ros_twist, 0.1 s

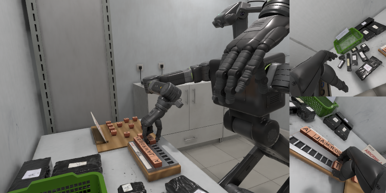R 505 -37 55, 0 0 -100, 100 -4 0, 15, tips 15 25 124, 15 67 125, 6 45 63, -10 42 56, -22 42 51. L 497 398 336, 0 0 -100, -100 0 0, 96, tips 15 12 123, 21 -106 124, 4 -106 125, -13 -107 122, -28 -104 102. Base. Camera 808 664 415, -36 -91 -21, -92 38 -5

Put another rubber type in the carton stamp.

right_twist: {linear: {x: 0.002, y: 0.001, z: 0.015}, angular: {x: 0.00, y: 0.00, z: 0.00}}
right_gripper: {position: 0.019}
right_thumb: {thumb_x: 0.000, thumb_y: -0.019, thumb_z: 0.000}
right_index: {index_x: 0.000, index_y: 0.025, index_z: 0.000}
right_middle: {middle_x: 0.000, middle_y: 0.000, middle_z: 0.010}
right_ring: {ring_x: 0.001, ring_y: 0.000, ring_z: 0.011}
right_little: {little_x: 0.000, little_y: 0.000, little_z: 0.000}
left_twist: {linear: {x: 0.000, y: 0.000, z: 0.000}, angular: {x: 0.00, y: 0.00, z: 0.00}}
left_gripper: {position: 0.096}
left_thumb: {thumb_x: 0.000, thumb_y: 0.000, thumb_z: 0.000}
left_index: {index_x: 0.000, index_y: 0.000, index_z: 0.000}
left_middle: {middle_x: 0.000, middle_y: 0.000, middle_z: 0.000}
left_ring: {ring_x: 0.000, ring_y: 0.000, ring_z: 0.000}
left_little: {little_x: 0.000, little_y: 0.000, little_z: 0.000}
cmd_vel: {linear: {x: 0.000, y: 0.000}, angular: {z: 0.00}}
